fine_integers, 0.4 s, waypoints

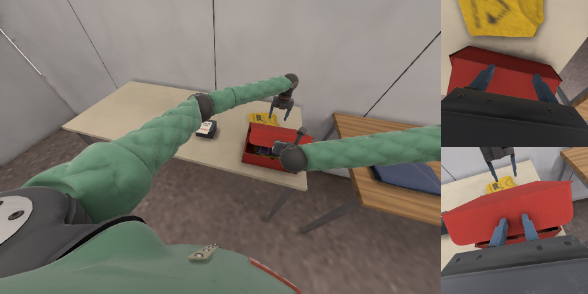R 654 -121 220, 84 0 -54, 1 -100 0, 32. L 941 -99 149, -10 -1 -99, 5 -100 0, 80. Base. Head 17 49. Camera 141 19 716, 62 20 -76, 29 -96 -1
65394,-12139,21986,-27537,-114,-15090,3160,94121,-9850,14858,31333,727,-1609,8040,0,0,0,2994,8492

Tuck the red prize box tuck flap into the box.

65430,-12110,21940,-27544,-119,-15082,3176,94148,-9882,13621,31351,590,-1602,8041,-1,-5,2,2969,8492
